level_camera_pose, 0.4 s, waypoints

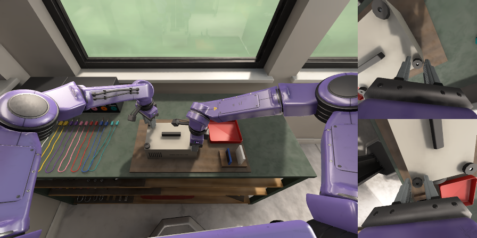R 70 597 327, 0 100 0, 11 0 99, 34. L -142 597 448, 0 100 0, -76 0 65, 34. Base. Head -6 52. Camera 727, 0 78 62, 100 0 0
R518649332500600500511500599034 L465649362500600500424500565034 B500500500 E500500

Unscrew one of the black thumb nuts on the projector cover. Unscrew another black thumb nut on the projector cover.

R518649332500600500591500542034 L465649362500600500517500599034 E503500
